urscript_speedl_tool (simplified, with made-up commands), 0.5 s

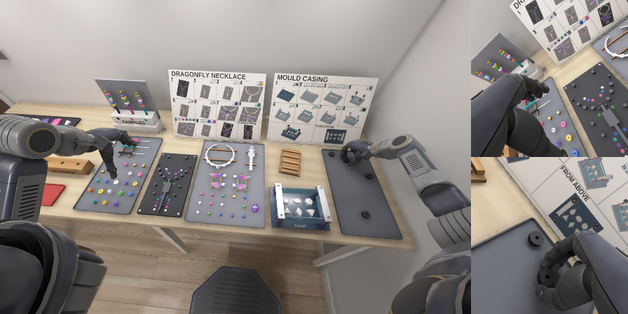R 489 645 475, 0 100 0, -27 0 96, 22, tips 15 28 125, 24 65 126, 6 65 125, -10 40 66, -22 39 60. L -333 434 327, 0 100 0, -9 0 -100, 96, tips 15 12 123, 21 -106 124, 4 -106 125, -13 -107 122, -28 -104 102. Base. Camera 664, 0 80 61, 100 0 0

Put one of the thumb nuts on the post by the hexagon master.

right: speedl(in_tool([0.000, 0.000, 0.000, 0.00, 0.00, 0.00]), a=5)
right: rq_move(245)
right: set_thumb([0.002, 0.020, -0.007])
right: set_index([-0.001, -0.008, -0.003])
right: set_middle([0.000, -0.009, -0.003])
right: set_ring([0.000, 0.000, -0.004])
right: set_little([0.002, 0.000, -0.004])
left: speedl(in_tool([0.000, 0.000, 0.000, 0.00, 0.00, 0.00]), a=5)
left: rq_move(0)
left: set_thumb([0.000, 0.000, 0.000])
left: set_index([0.000, 0.000, 0.000])
left: set_middle([0.000, 0.000, 0.000])
left: set_ring([0.000, 0.000, 0.000])
left: set_little([0.000, 0.000, 0.000])
set_base([0.000, 0.000, 0.000])
